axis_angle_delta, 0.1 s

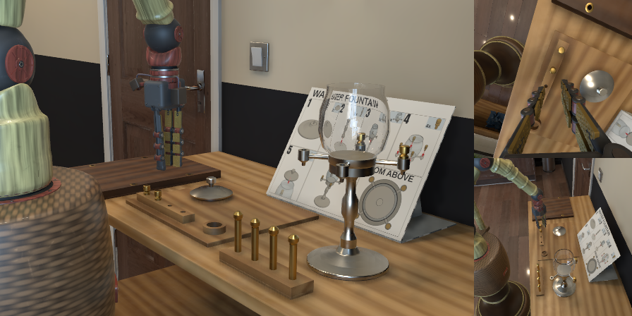R 343 379 129, 1 0 -100, 69 73 1, 32. Camera 158 -968 446, 24 94 -23, 97 -25 0

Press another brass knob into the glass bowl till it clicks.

position: -2.0 2.0 -2.7; rotation: 0.65 0.58 0.49 0.7
